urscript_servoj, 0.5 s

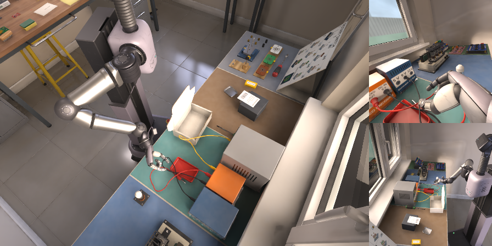R joints 91 131 40 135 -29 56 6, 278 -450 102, 86 -9 -50, -14 -99 -6, 12, tips 13 22 105, 13 57 105, 5 36 62, -8 34 55. Torso joints 809. Base. Camera 464 -732 1003, -14 49 -86, 98 21 -4
servoj([1.5861, 2.2876, 0.6900, 2.3601, -0.5058, 0.9738, 0.1083])
rq_move(217)
set_thumb([0.013, 0.022, 0.105])
set_index([0.013, 0.057, 0.105])
set_middle([0.005, 0.036, 0.062])
set_ring([-0.008, 0.034, 0.055])
set_torso([0.809])
set_base([0.000, 0.000, 0.0000])

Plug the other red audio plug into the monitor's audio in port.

servoj([1.2629, 2.3699, 0.7779, 2.3059, -0.7854, 0.6760, 0.1209])
set_thumb([0.012, 0.022, 0.105])
set_base([0.000, 0.000, 0.0003])
